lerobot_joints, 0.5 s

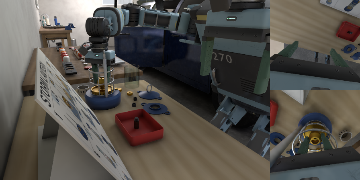R joints 132 41 -107 88 -80 82 4, 570 -255 103, -1 0 -100, 66 -75 0, 41. L joints 130 49 -79 107 -77 106 -119, 476 242 238, 0 0 -100, 0 -100 0, 110. Torso joints 372. Base. Camera 808 465 349, -45 -82 -36, -88 48 0
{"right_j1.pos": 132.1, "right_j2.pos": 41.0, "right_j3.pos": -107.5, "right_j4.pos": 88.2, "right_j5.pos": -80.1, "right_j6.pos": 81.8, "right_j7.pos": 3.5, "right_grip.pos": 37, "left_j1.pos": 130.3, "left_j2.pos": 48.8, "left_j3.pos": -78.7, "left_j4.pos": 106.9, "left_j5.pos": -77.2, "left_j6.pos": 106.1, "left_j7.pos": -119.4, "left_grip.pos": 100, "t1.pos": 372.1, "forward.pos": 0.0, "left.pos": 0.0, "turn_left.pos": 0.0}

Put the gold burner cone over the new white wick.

{"right_j1.pos": 130.3, "right_j2.pos": 40.8, "right_j3.pos": -107.8, "right_j4.pos": 88.1, "right_j5.pos": -81.3, "right_j6.pos": 80.0, "right_j7.pos": 3.7, "right_grip.pos": 28, "left_j1.pos": 130.3, "left_j2.pos": 48.8, "left_j3.pos": -78.7, "left_j4.pos": 106.9, "left_j5.pos": -77.2, "left_j6.pos": 106.1, "left_j7.pos": -119.4, "left_grip.pos": 100, "t1.pos": 372.1, "forward.pos": 0.0, "left.pos": 0.0, "turn_left.pos": 0.0}
